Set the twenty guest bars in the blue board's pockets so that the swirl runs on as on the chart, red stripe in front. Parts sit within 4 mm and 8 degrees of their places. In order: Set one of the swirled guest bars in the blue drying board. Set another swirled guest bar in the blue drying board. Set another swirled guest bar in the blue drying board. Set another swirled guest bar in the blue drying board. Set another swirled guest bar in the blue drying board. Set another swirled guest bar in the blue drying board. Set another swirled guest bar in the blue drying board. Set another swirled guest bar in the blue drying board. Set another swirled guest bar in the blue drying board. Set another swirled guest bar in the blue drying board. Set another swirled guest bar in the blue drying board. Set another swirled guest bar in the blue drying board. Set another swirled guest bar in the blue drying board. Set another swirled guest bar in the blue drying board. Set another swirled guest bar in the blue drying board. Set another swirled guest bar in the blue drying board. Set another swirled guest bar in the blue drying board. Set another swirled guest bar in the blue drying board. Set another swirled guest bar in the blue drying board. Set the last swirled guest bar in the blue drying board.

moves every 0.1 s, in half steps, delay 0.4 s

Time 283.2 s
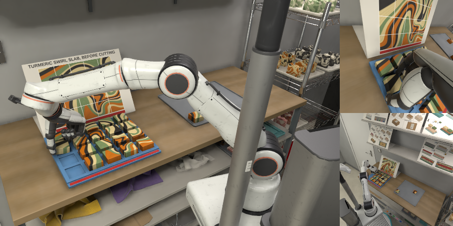C532 R405672469485599495535510593043t521522676i521611678m509562604r486557592l470556583e509583428

R498458499506492485500m500500496r500501496l500501497
R497464498510486480500m500500496r500501496l500501497
R497478498509480482500m500500496r499501496l500501497
R501488498507480488500
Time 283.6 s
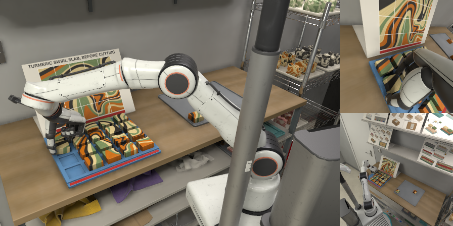C532 R406671468485599494535511593043t522522676i522611678m509562597r486557586l470557578e509582428

R506496499504486495500m500502498r499502498l500501498
R506498499500492500500
hold
hold
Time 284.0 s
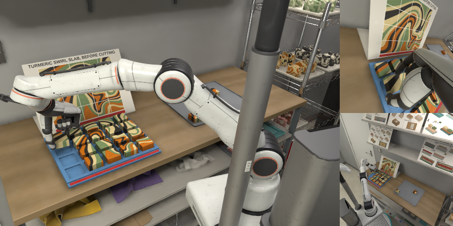C532 R406664468499600499524501597042t521523676i521611678m509562591r486559581l469559573e506586427

hold
R503516502502502501500
R503536502500504500500
R503542500500504500500
